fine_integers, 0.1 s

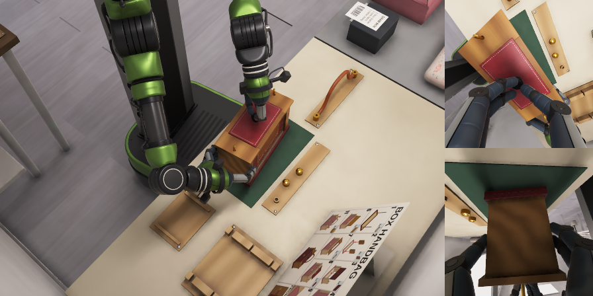R 415 -311 873, 0 81 -59, -100 0 0, 94, tips 0 -55 146, 12 56 147, -12 56 147. L 420 -207 974, 0 0 -100, 73 -68 0, 4, tips 0 11 146, 12 -10 147, -12 -10 146. Base. Camera 763 -846 2039, -29 41 -86, 85 52 -4
41464,-31127,87256,-16507,16570,8459,9434,0,-5535,14587,1151,5610,14691,-1152,5608,14689,41973,-20707,97399,28820,12485,-1,436,0,1109,14561,1152,-1027,14679,-1151,-1047,14616,0,0,0

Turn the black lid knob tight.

41462,-31124,87240,-16510,16564,8457,7977,0,-4475,14675,1152,4668,14777,-1151,4771,14765,42020,-20609,97420,26449,16963,-5,2257,0,2209,14561,1152,-2027,14679,-1152,-2047,14716,0,7,1
